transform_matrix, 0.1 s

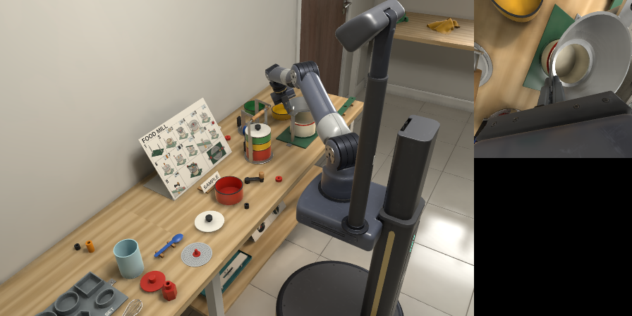R 527 -441 140, -24 -24 -94, -68 -65 34, 4. Base. Camera -359 1170 1182, 49 -64 -59, -82 -57 -5
matrix: 0.695 -0.677 -0.242 0.527 -0.719 -0.652 -0.240 -0.441 0.005 0.341 -0.940 0.140; gripper: 0.004
base: 0.000 0.000 0.000

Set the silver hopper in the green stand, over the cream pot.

matrix: 0.694 -0.676 -0.247 0.527 -0.720 -0.650 -0.242 -0.440 0.003 0.346 -0.938 0.141; gripper: 0.000
